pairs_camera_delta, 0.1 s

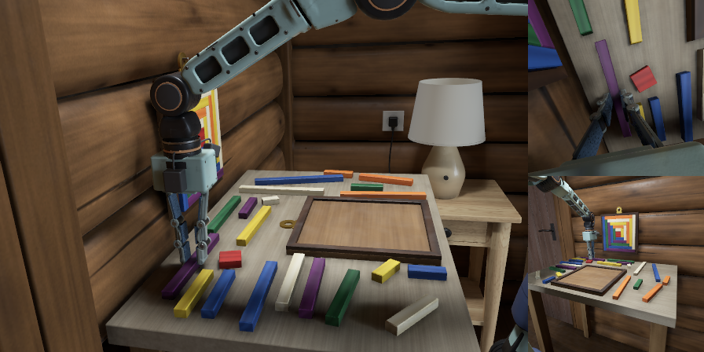R -127 134 825, 5 95 30, 97 3 -24, 19. Base. Camera 403, -5 -95 -30

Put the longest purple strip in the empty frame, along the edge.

position x=+0 y=-4 z=-1 grip=-5 | base forward=+0 left=+0 turn_left=+0.0
